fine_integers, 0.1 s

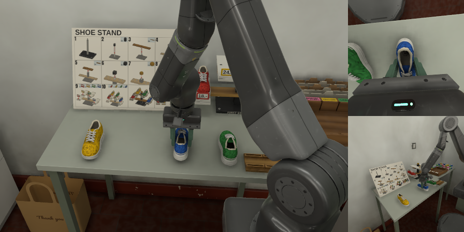R 417 243 36, 1 0 -100, 2 100 0, 40. Base. Camera -324 223 687, 80 5 -60, 6 -100 0
41693,24326,3628,248,31364,34,4038,0,0,0

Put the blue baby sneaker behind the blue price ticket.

41775,24307,7508,250,31343,69,3729,-13,5,0
